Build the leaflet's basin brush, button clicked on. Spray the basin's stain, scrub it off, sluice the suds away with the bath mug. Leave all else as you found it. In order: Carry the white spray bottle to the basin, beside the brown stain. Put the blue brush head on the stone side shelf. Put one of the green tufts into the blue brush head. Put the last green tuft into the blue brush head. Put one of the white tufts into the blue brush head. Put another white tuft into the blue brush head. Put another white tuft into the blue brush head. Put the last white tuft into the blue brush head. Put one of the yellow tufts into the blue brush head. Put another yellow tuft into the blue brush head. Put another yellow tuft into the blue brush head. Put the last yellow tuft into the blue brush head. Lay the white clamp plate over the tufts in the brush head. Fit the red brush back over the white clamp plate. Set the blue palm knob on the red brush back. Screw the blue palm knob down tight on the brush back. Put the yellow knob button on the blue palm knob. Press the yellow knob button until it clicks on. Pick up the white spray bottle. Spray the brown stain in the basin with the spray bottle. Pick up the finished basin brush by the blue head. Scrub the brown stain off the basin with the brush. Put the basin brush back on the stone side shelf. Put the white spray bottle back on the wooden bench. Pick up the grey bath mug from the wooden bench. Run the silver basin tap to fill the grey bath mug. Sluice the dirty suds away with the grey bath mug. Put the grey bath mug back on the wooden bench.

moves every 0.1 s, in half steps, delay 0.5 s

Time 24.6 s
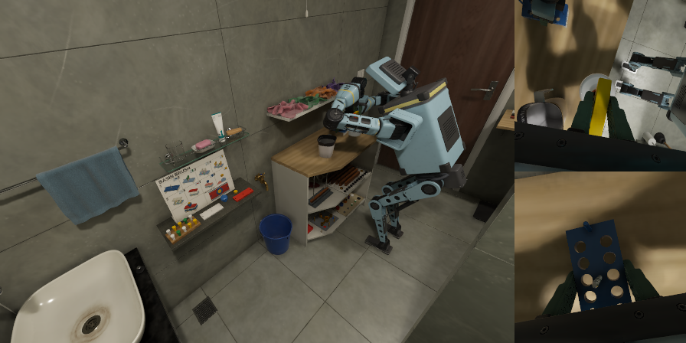C534 R656705676467591524559500580064e746650688 L658645605518596519572501430021e597624546

R541448461500448500500
R542448462500448500500
R544448461500448500500
R544448461501448498500
R544450461501446498500
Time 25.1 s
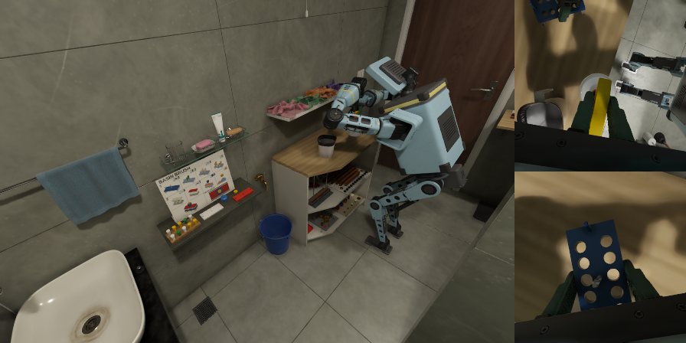C534 R667691665459591506514500599064e759643692 L658645605518596519572501430021e597624546

R542448462498446499500e524480501
R542450462498448499500e520476500
R539454467500456500500e513486500
R531464473500464500500e506492499
R518480484500478500500e503494500
